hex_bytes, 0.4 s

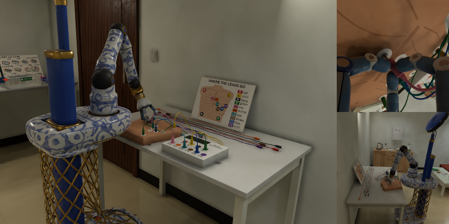R -89 546 1681, 44 84 -33, 66 -55 -51, 11, tips 0 -13 131, 12 7 132, -12 7 132. Base. Camera 614, 1 28 96, 100 -3 0

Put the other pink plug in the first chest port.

7F57A4800988808809FFF80083C7D37D07CE7D583A7D77D4800800800
